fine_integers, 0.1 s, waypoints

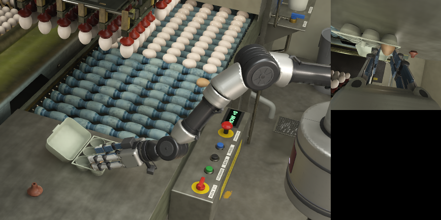R 718 311 65, 88 0 -47, 0 100 0, 37. Camera 161 1491 1177, 24 -78 -58, -94 -34 8
71793,31057,6528,-48,20577,6,3662

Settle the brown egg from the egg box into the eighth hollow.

71799,31043,9528,26,20581,-44,3398
